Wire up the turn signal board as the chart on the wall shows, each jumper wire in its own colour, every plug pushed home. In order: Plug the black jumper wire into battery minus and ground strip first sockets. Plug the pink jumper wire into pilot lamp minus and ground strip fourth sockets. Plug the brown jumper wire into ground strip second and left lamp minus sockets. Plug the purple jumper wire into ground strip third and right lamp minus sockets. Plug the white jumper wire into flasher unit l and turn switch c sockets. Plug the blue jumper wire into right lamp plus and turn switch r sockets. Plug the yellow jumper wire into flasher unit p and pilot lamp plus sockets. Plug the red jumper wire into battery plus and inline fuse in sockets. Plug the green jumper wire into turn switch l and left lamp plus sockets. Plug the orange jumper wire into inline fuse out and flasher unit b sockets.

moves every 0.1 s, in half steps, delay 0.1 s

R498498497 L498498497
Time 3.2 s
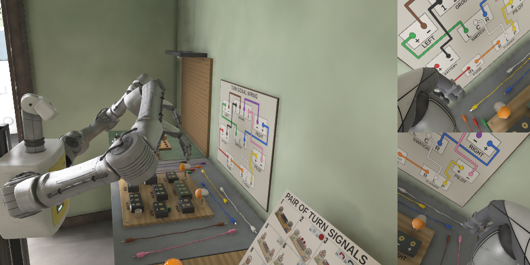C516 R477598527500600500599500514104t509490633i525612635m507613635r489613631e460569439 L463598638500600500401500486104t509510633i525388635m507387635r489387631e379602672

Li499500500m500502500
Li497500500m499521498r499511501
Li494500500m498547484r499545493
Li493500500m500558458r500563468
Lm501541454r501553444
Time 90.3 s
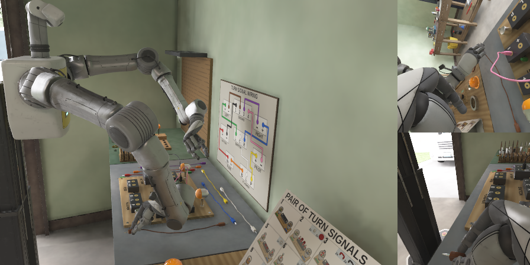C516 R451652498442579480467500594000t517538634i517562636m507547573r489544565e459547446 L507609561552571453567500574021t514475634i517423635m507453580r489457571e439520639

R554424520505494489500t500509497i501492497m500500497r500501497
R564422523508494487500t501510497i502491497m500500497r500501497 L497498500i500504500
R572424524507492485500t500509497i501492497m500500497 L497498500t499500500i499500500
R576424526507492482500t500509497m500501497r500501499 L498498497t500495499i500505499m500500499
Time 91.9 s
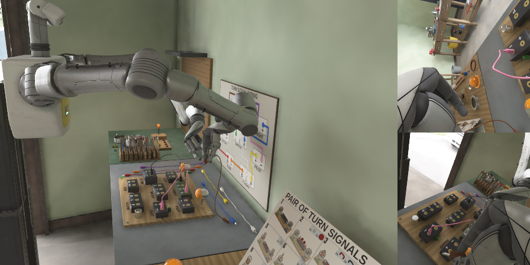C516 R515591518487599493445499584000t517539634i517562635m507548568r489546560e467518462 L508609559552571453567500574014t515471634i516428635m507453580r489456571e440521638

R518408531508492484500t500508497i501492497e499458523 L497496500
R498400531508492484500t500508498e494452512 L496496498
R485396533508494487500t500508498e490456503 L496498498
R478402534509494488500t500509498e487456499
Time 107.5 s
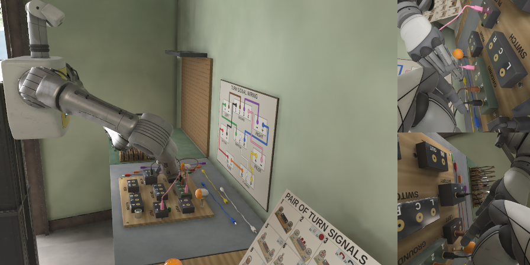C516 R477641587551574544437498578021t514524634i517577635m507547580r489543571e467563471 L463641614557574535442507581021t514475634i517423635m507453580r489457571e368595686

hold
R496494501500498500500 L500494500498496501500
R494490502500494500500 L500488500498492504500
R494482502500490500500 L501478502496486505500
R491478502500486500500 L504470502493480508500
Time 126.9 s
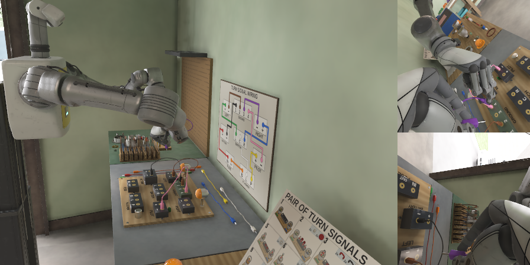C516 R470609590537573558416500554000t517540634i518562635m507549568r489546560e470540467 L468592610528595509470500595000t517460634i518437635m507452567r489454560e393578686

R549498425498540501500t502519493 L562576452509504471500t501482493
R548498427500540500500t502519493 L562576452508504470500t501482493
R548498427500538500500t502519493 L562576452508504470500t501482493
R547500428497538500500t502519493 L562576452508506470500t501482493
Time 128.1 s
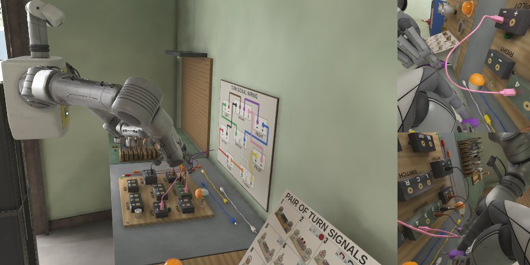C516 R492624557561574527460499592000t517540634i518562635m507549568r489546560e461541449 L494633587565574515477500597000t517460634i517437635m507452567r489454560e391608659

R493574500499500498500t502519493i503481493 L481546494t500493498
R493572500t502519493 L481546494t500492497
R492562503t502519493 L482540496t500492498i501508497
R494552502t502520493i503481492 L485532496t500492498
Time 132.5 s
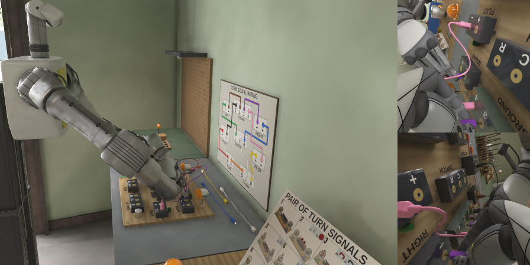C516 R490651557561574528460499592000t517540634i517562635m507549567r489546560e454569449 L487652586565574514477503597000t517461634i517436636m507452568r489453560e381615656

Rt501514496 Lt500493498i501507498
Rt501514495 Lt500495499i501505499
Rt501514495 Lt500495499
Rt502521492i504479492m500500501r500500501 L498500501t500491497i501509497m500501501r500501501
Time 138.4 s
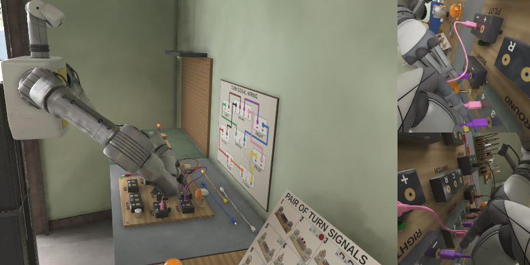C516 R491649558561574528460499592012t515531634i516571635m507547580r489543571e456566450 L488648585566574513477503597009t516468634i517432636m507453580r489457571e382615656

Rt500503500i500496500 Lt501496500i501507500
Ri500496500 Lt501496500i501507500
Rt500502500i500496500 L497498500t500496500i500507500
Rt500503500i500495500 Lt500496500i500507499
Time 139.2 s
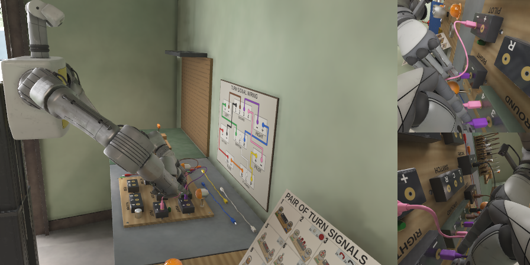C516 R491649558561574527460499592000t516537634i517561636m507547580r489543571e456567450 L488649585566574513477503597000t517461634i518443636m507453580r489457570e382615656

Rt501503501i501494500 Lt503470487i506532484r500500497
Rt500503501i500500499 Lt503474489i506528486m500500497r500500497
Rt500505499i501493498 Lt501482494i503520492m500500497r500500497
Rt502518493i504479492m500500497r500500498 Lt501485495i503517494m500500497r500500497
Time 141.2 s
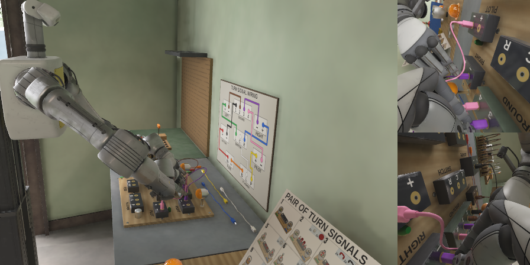C516 R489650558562573528460499592000t517542634i518552635m507547574r489544565e454570450 L488650585567573513478503597000t516462635i518446635m507452568r489453560e382615654

R514518505t500501499i500500499m500500503 L503518508t503474489i505522489m500500502r500501502
R514506505t498491500i498514501m500500504r500499504 L503508508t500496497i500497498m500501507r500503507
R514504505t497484500i497524501m500500505r500499504 L503506508t498512499i498480500m500501510r500501507
R510502503t497482501i498525501 L499504506t497515500i498478500m500501505r500503508
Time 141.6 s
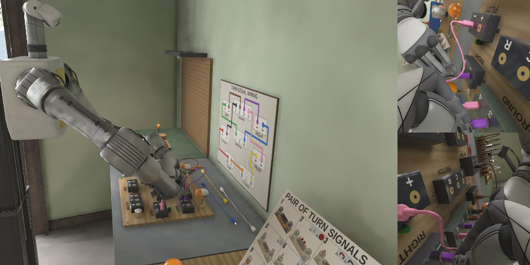C516 R491650558561574527460499592004t516535634i517562635m507547579r489543570e455569450 L489651586566574513477503597000t517462633i518440634m507453575r489455566e383615655

R493494500i499520500r500500502 L490494500t497517501i498478500m500500502r500501505
R478476494t500496500 L479476495t499507500i500491500m500500502
R467462489 L468462494t499505500i500496500
R465454486i500498500e514442492 L462454493t500501500i500501501
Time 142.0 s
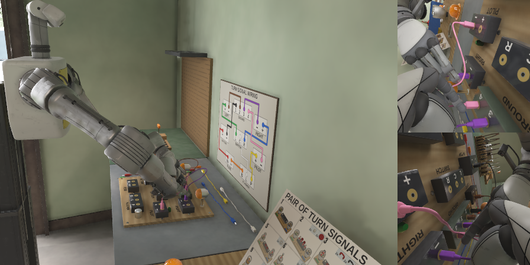C516 R489647557561574528460499592024t514524634i516582635m507547580r489543571e456564448 L486647585566574513477503597023t514477634i516421635m507453578r489456571e381615656

R465450486i500495500 L461452494t500499500i500502500m500500502
R466452488 L464454494i500502500
R470464490 L469464495i500502500
R478474491 L478474497
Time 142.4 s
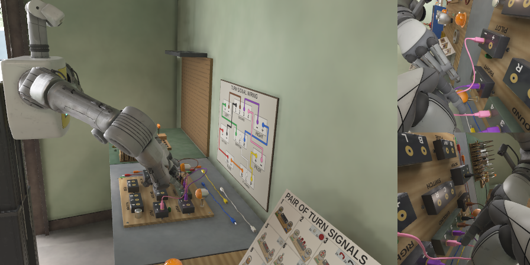C516 R482638554561574527460499592022t514524634i516577635m507547580r489543571e458552446 L479638584566574513477503597022t514476634i517423635m507453580r489456571e378615659

R486486495 L486486498
hold
hold
hold
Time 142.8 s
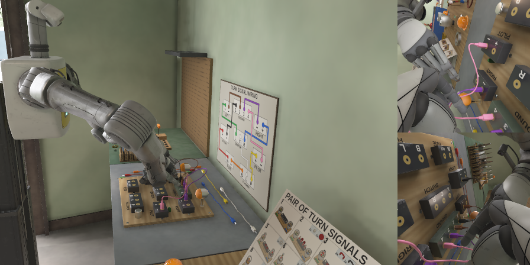C516 R481636553561574527460499592022t514524634i516577635m507547580r489543571e458550446 L477636583566574513477503597021t514476634i517423635m507453580r489456571e378615659

hold
hold
R497500502
R497500502
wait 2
R497490502500504503500 L498490504500502500500
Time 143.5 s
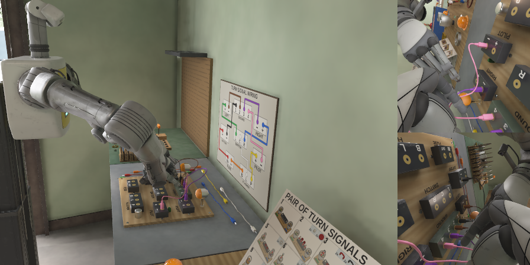C516 R481636553561574527460499592022t514524634i516577635m507547580r489543571e458550446 L477637583566574513477503597021t514476634i517423635m507453580r489456571e378615659

R497478502499508506500 L498480504500506500500
R498464504497512510500 L499466508499510498500
R499452506495518514500 L498454511500512497500
R499438506493524518500 L497438517502516499500e530452545
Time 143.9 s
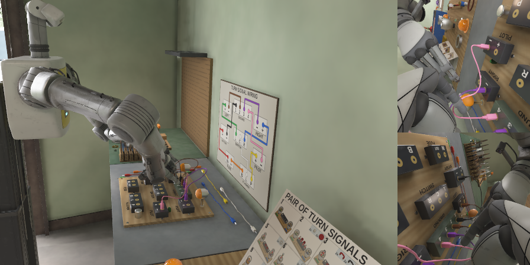C516 R481632553559578523467498594022t514524634i516577635m507547580r489543571e461540449 L478632584567574510482503598021t514476634i517423635m507453580r489456571e381610664

R502430506493528520500 L499430518502518499500
R509432508494532522500 L500430520502520499500
R515444514497532522500 L498438521502518499500
R527462523497532522500e516438553 L499450523500516500500
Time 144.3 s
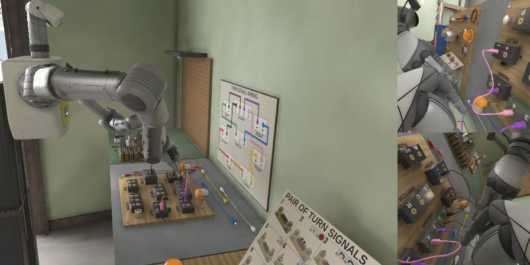C516 R482619554549587508487498599022t514524634i516577635m507547580r489543572e465521456 L478618587568573503495501600021t514476634i517423635m507453580r489456571e387597675

R538478529498532524500e519452563 L501464522500512500500
R552494537499532523500 L502476523500510500500
R561506542502532523500 L501484524500508500500
R565514544504532522500 L501490524500508500500
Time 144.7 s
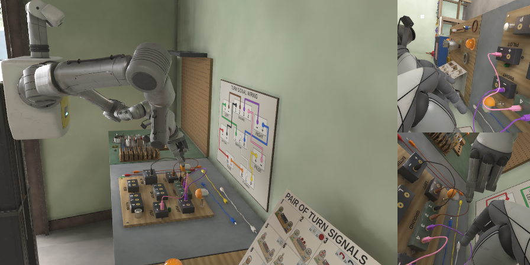C516 R491616560534594498510499599022t514524634i516577635m507547580r489543572e469514469 L478611592569573497503501600021t514476634i517423635m507453580r489456571e388588682

R565516544504530522500 L499490523499508498500
R564516543505530521500 L499492523502506499500
R564516543508532521500 L501490524502506499500
R564518543510532520500 L499490523500508500500
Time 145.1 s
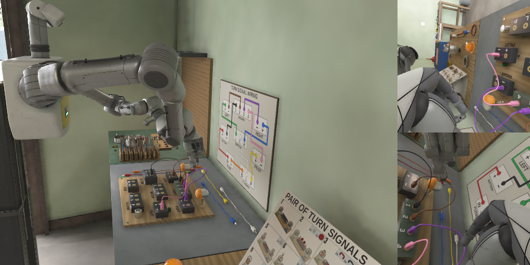C516 R504620569517598495533499595022t514524634i516577635m507547580r489543572e473516481 L479610597569572494508501600021t514476634i517423635m507453580r489456571e387582687

R565518541510532520500 L501490524500508500500
R564518540511532519500 L499492523500506500500
R564518540513532518500 L501490522500506500500
R563520538515532517500 L499490523502506499500
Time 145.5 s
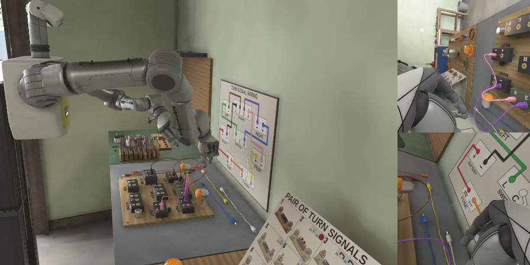C516 R517624578500600501554499584022t514524634i516577635m507547580r489543572e475521493 L479608602569572490513501599021t514476634i517423635m507453580r489456571e386575691

R563520538515532517500 L501490522502508499500
R560524535516532515500 L501490522500508500500
R556526533516532515500 L501488522500506500500
R546536526518532514500 L499488523500506500500
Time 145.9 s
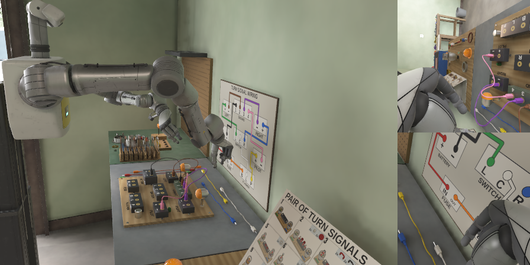C516 R530628587488599513572499570022t514524634i516577635m507547580r489543572e476528506 L480606607568572487518500598021t514476634i517423635m507453580r489456571e385569694

R535544521519532513500t500501500 L500484520499508498500
R522558509519532513500t501504500i500496500 L501480519500508497500
R513568501520532510500 L500478517502508499500
R504576495522532509500t501504500 L500478517501508502500
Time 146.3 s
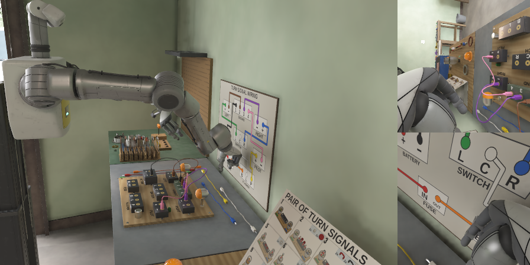C516 R537638592482594529585500552019t515527634i516575635m507547580r489543572e475545507 L480603612569571483523500597021t514476634i517423635m507453580r489456571e384563697

R500578490520530507500t501504500i500497500 L501476514500508500500
R499568488518526507500i500497500e469618481 L501480512500506500500
R496558491516522505500i500497500e468598491 L498484511502506499500
R496542491512518503500t499500500i499500500e473574497 L499486508
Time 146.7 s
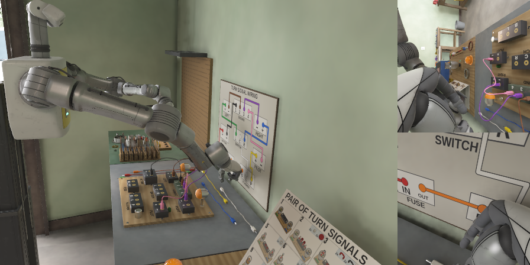C516 R538652592484588544594500534013t515531634i517572635m507547580r489543572e470568501 L481599615568571480528500596021t514476634i517423635m507453580r489456571e384560698

R495530494508512501500t500505499i500495499m500500499r500500499e478552501 L499490506500502500500
R496512495504506499500t500501500i500500501m499500500r500501500 L498494501
Ri500499500r500501500
Rt500507498i501493498m500500499r500500499
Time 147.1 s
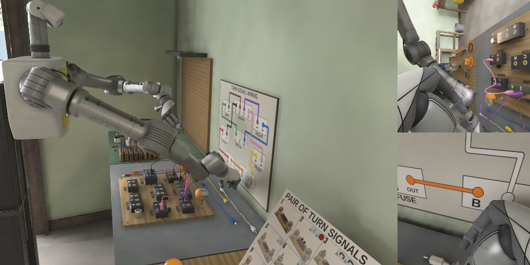C516 R538657592486586550596500527009t516533634i517570635m507547580r489544571e467575500 L481597616568571479530500595021t514476634i517423635m507453580r489456571e384559698

Rt500499500i500499500m500500501r500499500
Rm500500501
Ri499503501m500500501r500500501
L499498496
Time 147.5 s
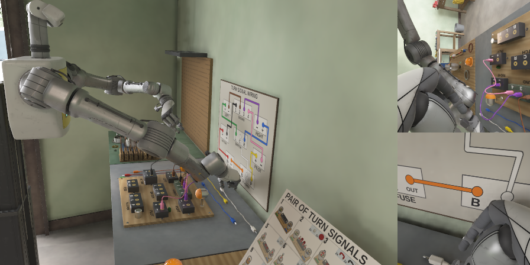C516 R538657592486586550596500527009t516533634i517569635m507547580r489543571e467575500 L481597616568571479530500595021t514476634i517423635m507453580r489456571e384559698

R496496495
hold
L498498497
hold
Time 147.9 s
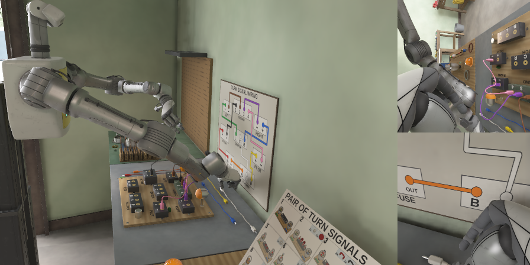C516 R538657591486586550596500527010t516532634i516569635m507547580r489543572e467575499 L481597616568571479530500595021t514476634i517423635m507453580r489456571e384559698

hold
R493504508
R490510517
R485518531
R484524536
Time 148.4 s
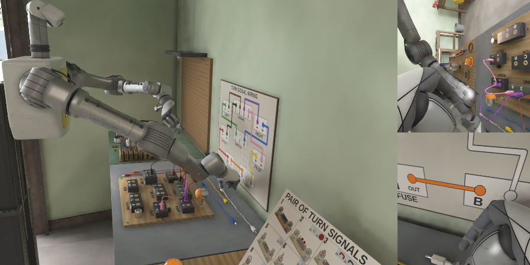C516 R537658594486586550596500527010t516532634i516569635m507547580r489543572e466577503 L481597616568571479530500595021t514476634i517423635m507453580r489456571e384559698

R483526535
R488524521t500501500i500499500
R493518510t500504500i500496500
R494512502
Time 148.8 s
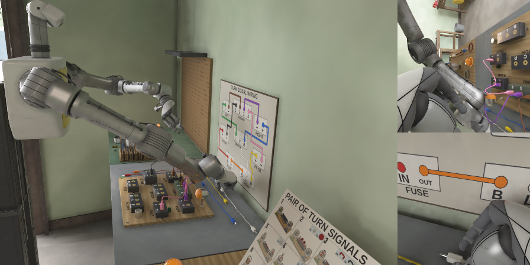C516 R535664600486586550596500527009t516532634i516569635m507547580r489543572e463581510 L481597616568571479530500595021t514476634i517423635m507453580r489456571e384559698

R494504499t500504500i500495500
Rt501503500i501495500 L498498497
Rt501503500i501495500
Rt501503500i501495500
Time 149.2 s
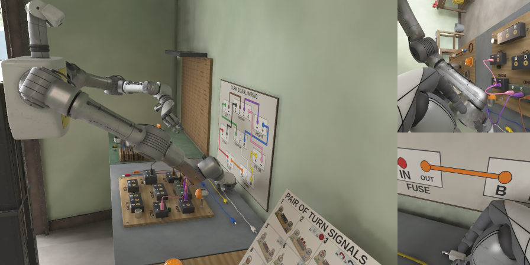C516 R534665601486586550596500527003t516536634i517563636m507547580r489543572e463582511 L481597616568571479530500595021t514476634i517423635m507453580r489456571e384559698

R499500498t500503499i500496499
R498494497t501511497i501490496m500500497r500500497
R498484494t502519493i503483492
R498468491t502517494i503485494m500500496r500500497
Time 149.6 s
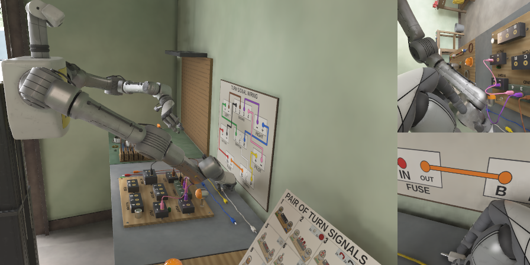C516 R535664601486586550596500527001t516537634i517560635m507547579r489543570e463581510 L481597616568571479530500595021t514476634i517423635m507453580r489456571e384559698

R499452486t501510497i502492497m500500497r500500497 L496496495
R501440477500496500500t501507498i501494498m500500497r500500497 L497498490
R502432466497490500500t500508498i500492497m500500497r500500497 L500500483500498500500t500499500i500502500
R506428454494484499500t501510497i501489496m500500497r500500497 L501504474500494500500t501496500i500505500
